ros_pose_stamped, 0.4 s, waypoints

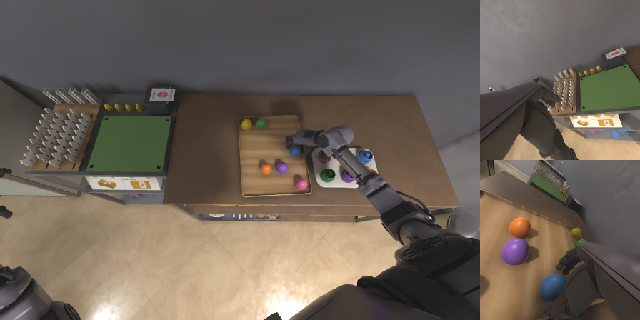R 425 -439 33, 0 0 -100, 87 50 0, 58, tips 15 10 124, 24 83 125, 5 84 125, -11 40 66, -27 38 59. L 594 426 366, 0 0 -100, -100 0 0, 96, tips 15 12 123, 26 -105 124, 5 -106 125, -16 -106 122, -40 -102 103. Camera 210 -28 851, 33 -19 -92, -49 -87 0
right_pose: {position: {x: 0.4248, y: -0.4392, z: 0.0332}, orientation: {x: -0.501, y: -0.866, z: -0.001, w: 0.002}}
right_gripper: {position: 0.0584}
right_thumb: {thumb_x: 0.0149, thumb_y: 0.0102, thumb_z: 0.1245}
right_index: {index_x: 0.0238, index_y: 0.0835, index_z: 0.1254}
right_middle: {middle_x: 0.0050, middle_y: 0.0838, middle_z: 0.1252}
right_ring: {ring_x: -0.0113, ring_y: 0.0400, ring_z: 0.0658}
right_little: {little_x: -0.0271, little_y: 0.0377, little_z: 0.0590}
left_pose: {position: {x: 0.5937, y: 0.4260, z: 0.3657}, orientation: {x: -0.707, y: 0.707, z: 0.000, w: 0.000}}
left_gripper: {position: 0.0960}
left_thumb: {thumb_x: 0.0150, thumb_y: 0.0120, thumb_z: 0.1231}
left_index: {index_x: 0.0259, index_y: -0.1054, index_z: 0.1244}
left_middle: {middle_x: 0.0050, middle_y: -0.1062, middle_z: 0.1253}
left_ring: {ring_x: -0.0161, ring_y: -0.1063, ring_z: 0.1217}
left_little: {little_x: -0.0397, little_y: -0.1020, little_z: 0.1032}

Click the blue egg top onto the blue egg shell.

right_pose: {position: {x: 0.4239, y: -0.4406, z: 0.0266}, orientation: {x: -0.500, y: -0.866, z: 0.001, w: -0.001}}
right_gripper: {position: 0.0337}
right_thumb: {thumb_x: 0.0149, thumb_y: 0.0238, thumb_z: 0.1245}
right_index: {index_x: 0.0225, index_y: 0.0696, index_z: 0.1254}
right_middle: {middle_x: 0.0050, middle_y: 0.0699, middle_z: 0.1252}
right_ring: {ring_x: -0.0113, ring_y: 0.0400, ring_z: 0.0657}
right_little: {little_x: -0.0273, little_y: 0.0376, little_z: 0.0582}
left_pose: {position: {x: 0.5939, y: 0.4254, z: 0.3656}, orientation: {x: -0.710, y: 0.705, z: 0.000, w: 0.000}}
